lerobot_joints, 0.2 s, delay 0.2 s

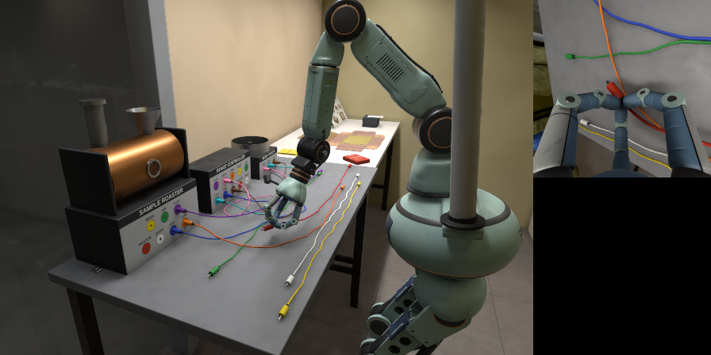R joints -14 31 136 130 30 9, 371 202 56, 29 49 -82, -47 -68 -56, 4, tips 0 -12 130, 11 4 132, -6 1 133. Torso joints 287. Base. Camera 4 1033 534, 40 -85 -34, -91 -42 -1
{"j1.pos": -13.8, "j2.pos": 31.4, "j3.pos": 136.5, "j4.pos": 129.7, "j5.pos": 29.7, "j6.pos": 8.6, "grip.pos": 3, "thumb_x.pos": 0.0, "thumb_y.pos": -11.8, "thumb_z.pos": 130.1, "index_x.pos": 11.1, "index_y.pos": 4.1, "index_z.pos": 131.8, "middle_x.pos": -5.8, "middle_y.pos": 1.3, "middle_z.pos": 132.9, "t1.pos": 287.3, "forward.pos": 0.0, "left.pos": 0.0, "turn_left.pos": 0.0}

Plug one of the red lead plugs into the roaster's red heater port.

{"j1.pos": -24.6, "j2.pos": 28.3, "j3.pos": 122.8, "j4.pos": 121.3, "j5.pos": 8.5, "j6.pos": 42.6, "grip.pos": 0, "thumb_x.pos": 0.0, "thumb_y.pos": -8.9, "thumb_z.pos": 129.1, "index_x.pos": 1.5, "index_y.pos": 0.7, "index_z.pos": 126.2, "middle_x.pos": 4.7, "middle_y.pos": -3.0, "middle_z.pos": 125.4, "t1.pos": 287.3, "forward.pos": 0.0, "left.pos": 0.0, "turn_left.pos": 0.0}
